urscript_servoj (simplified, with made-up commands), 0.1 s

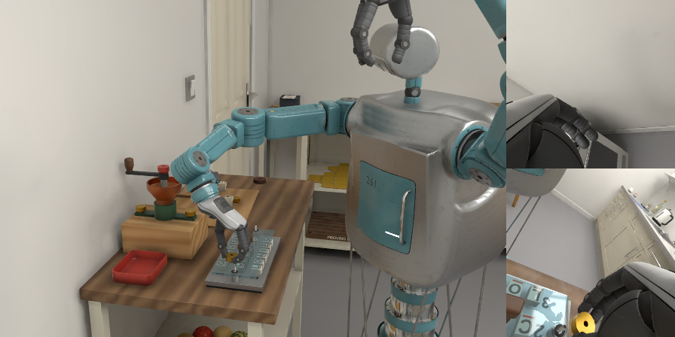R joints 97 15 -98 56 131 -75 -82, 540 -44 938, -1 1 -100, -42 91 1, 19, tips 14 30 124, 24 64 126, 6 64 125. L joints 147 41 -74 70 -90 115 -150, 452 300 1406, 0 0 -100, -100 0 0, 45, tips 15 -17 124, 21 -77 125, 4 -77 125. Torso joints 280. Base. Camera 985 899 1471, -45 -84 -30, -89 47 1
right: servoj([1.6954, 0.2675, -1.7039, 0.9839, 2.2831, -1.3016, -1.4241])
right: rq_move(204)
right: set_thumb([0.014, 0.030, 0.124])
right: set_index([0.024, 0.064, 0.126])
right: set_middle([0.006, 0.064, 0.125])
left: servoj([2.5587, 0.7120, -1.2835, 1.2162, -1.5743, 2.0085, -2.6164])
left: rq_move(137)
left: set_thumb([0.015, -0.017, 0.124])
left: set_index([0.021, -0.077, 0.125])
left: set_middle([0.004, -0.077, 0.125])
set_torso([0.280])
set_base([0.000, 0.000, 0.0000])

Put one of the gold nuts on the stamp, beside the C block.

right: servoj([1.6652, 0.2428, -1.7025, 0.9351, 2.2661, -1.3115, -1.4679])
right: rq_move(243)
right: set_thumb([0.016, 0.045, 0.120])
right: set_index([0.023, 0.055, 0.123])
right: set_middle([0.006, 0.059, 0.122])
left: rq_move(136)
left: set_index([0.021, -0.076, 0.125])
set_base([0.000, 0.000, -0.0001])
